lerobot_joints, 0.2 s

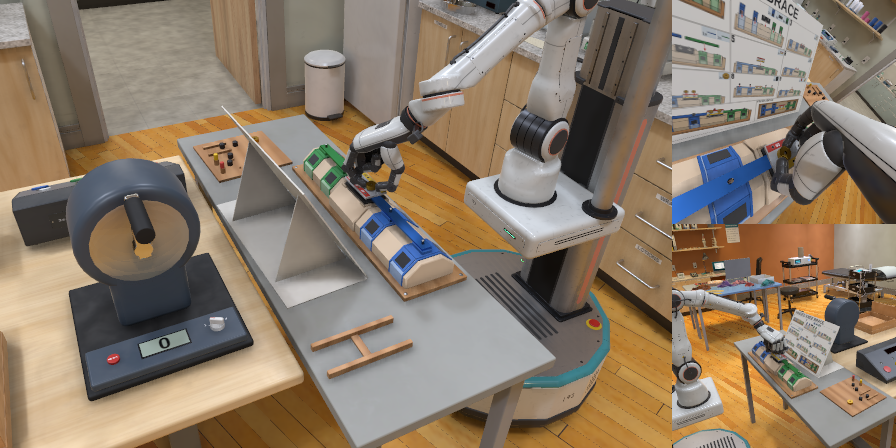R joints -12 -5 123 -58 58 70, 548 -3 91, 1 2 -100, 66 -75 0, 8, tips 24 45 154, 25 85 157, 9 65 89, -14 61 79, -32 60 72. Torso joints 321. Base. Camera 1107 1013 825, -34 -73 -59, -91 41 2
{"j1.pos": -11.7, "j2.pos": -5.4, "j3.pos": 122.9, "j4.pos": -57.7, "j5.pos": 58.2, "j6.pos": 69.9, "grip.pos": 6, "thumb_x.pos": 24.3, "thumb_y.pos": 45.1, "thumb_z.pos": 153.9, "index_x.pos": 25.4, "index_y.pos": 84.9, "index_z.pos": 156.6, "middle_x.pos": 9.0, "middle_y.pos": 64.5, "middle_z.pos": 88.9, "ring_x.pos": -14.0, "ring_y.pos": 60.9, "ring_z.pos": 79.3, "little_x.pos": -32.1, "little_y.pos": 59.6, "little_z.pos": 72.0, "t1.pos": 320.6, "forward.pos": 0.0, "left.pos": 0.0, "turn_left.pos": 0.0}

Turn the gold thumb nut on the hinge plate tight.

{"j1.pos": -11.8, "j2.pos": -5.4, "j3.pos": 122.9, "j4.pos": -57.6, "j5.pos": 58.4, "j6.pos": 69.7, "grip.pos": 9, "thumb_x.pos": 23.9, "thumb_y.pos": 42.0, "thumb_z.pos": 153.3, "index_x.pos": 25.0, "index_y.pos": 87.0, "index_z.pos": 156.2, "middle_x.pos": 9.1, "middle_y.pos": 64.6, "middle_z.pos": 88.7, "ring_x.pos": -14.6, "ring_y.pos": 60.9, "ring_z.pos": 79.4, "little_x.pos": -32.2, "little_y.pos": 59.6, "little_z.pos": 72.0, "t1.pos": 320.5, "forward.pos": 0.1, "left.pos": 0.0, "turn_left.pos": 0.0}
